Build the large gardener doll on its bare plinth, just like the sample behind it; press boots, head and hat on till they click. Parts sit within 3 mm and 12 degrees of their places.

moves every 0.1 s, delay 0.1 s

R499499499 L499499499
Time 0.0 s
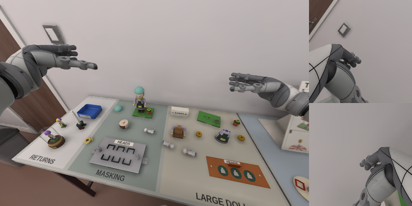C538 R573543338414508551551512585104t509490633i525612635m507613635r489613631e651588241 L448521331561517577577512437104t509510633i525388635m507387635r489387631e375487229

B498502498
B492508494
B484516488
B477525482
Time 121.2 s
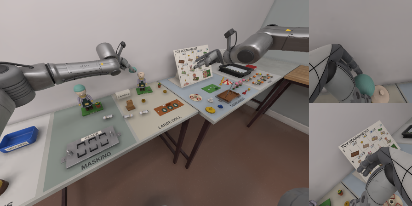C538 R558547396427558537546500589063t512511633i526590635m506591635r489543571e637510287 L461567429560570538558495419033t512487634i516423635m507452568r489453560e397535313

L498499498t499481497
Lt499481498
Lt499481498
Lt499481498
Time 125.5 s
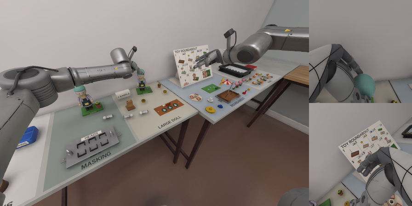C538 R558547397427558537546500589063t512511633i526590635m506591635r489543571e636510287 L474573434559571539559495419034t512488634i517424635m507452568r489453560e408540319

Lt499480498
Lt499479498
Lt499479497
Lt499479497
Ri499501500m500499500 Lt499479497
Rt499496501i497507501m499488497 Lt499480497
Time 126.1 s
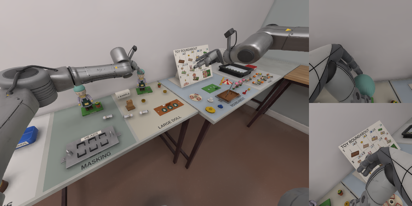C538 R558547396427558537546500589063t512511633i526590635m506591635r489543571e636510287 L474573433559571539559495419034t512488634i516424635m507452568r489453560e408540319

Rt498488501i494513501m499465477 Lt499480497
Rt497483500i494519499m500459457 Lt499480497
Rt497483499i493513499m501471452 Lt499480497
Ri496508498m501489471 Lt499480498
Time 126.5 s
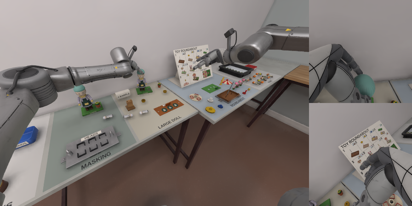C538 R558547396427558537546500589066t510497634i520607636m505551603r489543571e636510287 L473573433559571539559495419034t512488634i516424635m507452568r489453560e408540319

Lt499480498
Rm500500495 Lt499480498
Lt499479497
R495504503500501500500t501506501i499497500 Lt499490499i501508498
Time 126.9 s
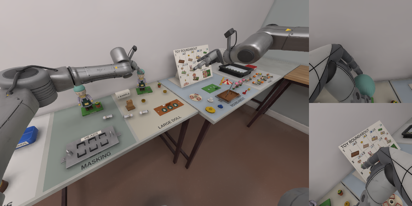C538 R558547396427558537546500589072t509490633i517610635m506547582r489543571e636510287 L473573433559571539559495419034t512488634i516424635m507452568r489453560e408540319

R487514510499503499500t501510501i499494500 Lt500500499i500501500
R479525518499506498500t502512501i500492500 L499499499t500501500i500499500
R473533524499509497500t502511500i500495499
R471537527498510497500t502511500i500497498e463497547 Lt500500501i500499500
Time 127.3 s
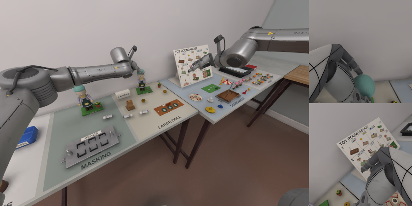C538 R553554402430559540551501586057t510501634i516600637m506547580r489543571e632509293 L473573434559571539559495419037t512490633i516423635m507452568r489453560e408540319

R470537528498510496500t502511500i500495499 Lt500501500i500499500
R470538528498510496500t502511500i500493500 Lt499504500i500495500m500500501
R470538528499510497500t502511500i500490500 Lt499506500i500488500m500501506r500502505
R470539528498511497500t501503500i500489500 Li500487500m500502508r500501505
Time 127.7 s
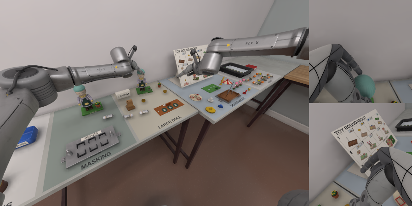C538 R541570414439564547562501579040t513514634i516594636m506547580r489543571e617509311 L474572433559571539559495420041t512493634i516419635m507452568r489453560e408540319

R470538528498511497500t500502500i500489500e449518543 Lt500501500m500502508r500501506
R469538527498510497500t500501500i500496500e447520539 L496496496t500498500m500500506r501501506
R470538527498510497500t500501500i500496500 L490493491t501496500m500499504e491495496
R472536526498510497500t500501500 L483488486m500499503r500502504e483492492
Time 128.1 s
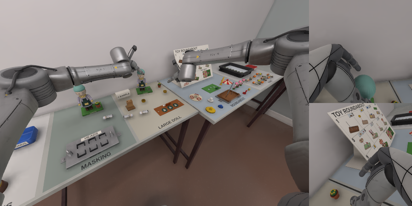C538 R530587426448567553572501570031t513518634i516583636m506547580r489543571e599516327 L473572433559571539559495420048t511495634i516408635m507453578r489455568e408539318

R475530523499509497500t500502500 L477483483t500497500r500501502e477488487
R479526518499507498500t500502500i500496500 L470481477501500499500t500497500
R483520514499505499500t501508499i501491499m500500497r500500498 L464481470502499499500
R489513509499504499500t500501500i499500500m500501500r501500500 L459484465502499498500
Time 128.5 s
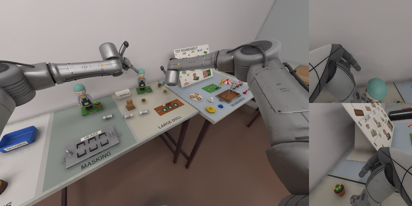C538 R521599435456570556579501561028t513519634i516580636m506547580r489543571e580526336 L463565425559570540560496420045t512491634i516408635m507453580r489457571e397535312

Ri500503500m500500501r500500501 L458486463502498498500e456494467
R499500500i499505500r500500501 L457487463502498498500
L458486463502498498500
L458486463502498497500
